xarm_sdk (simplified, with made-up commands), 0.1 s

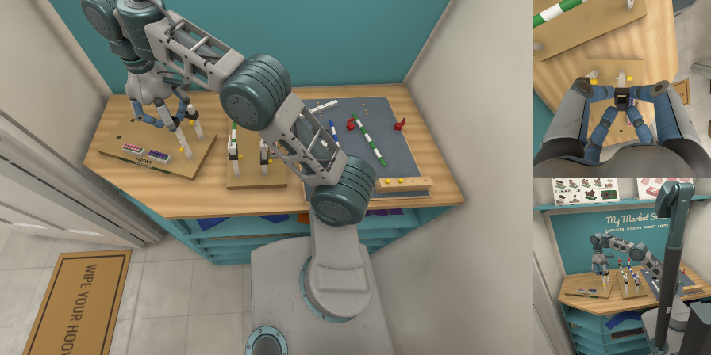R 475 401 201, 0 0 -100, -42 91 0, 33, tips 0 -28 157, 27 0 158, 0 24 157, -26 0 157. Base. Camera 7 160 673, 50 -3 -87, -5 -100 0
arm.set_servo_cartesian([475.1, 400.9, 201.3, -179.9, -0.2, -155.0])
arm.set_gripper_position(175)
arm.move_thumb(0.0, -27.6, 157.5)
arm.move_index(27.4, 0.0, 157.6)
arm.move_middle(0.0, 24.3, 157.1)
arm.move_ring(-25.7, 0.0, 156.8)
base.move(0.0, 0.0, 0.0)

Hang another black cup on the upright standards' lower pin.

arm.set_servo_cartesian([475.6, 399.1, 197.2, -179.9, -0.2, -155.0])
arm.set_gripper_position(98)
arm.move_thumb(0.0, -23.1, 155.6)
arm.move_index(21.4, -1.0, 155.5)
arm.move_middle(0.0, 20.0, 155.1)
arm.move_ring(-20.7, -1.0, 154.8)
base.move(0.1, 0.0, 0.0)
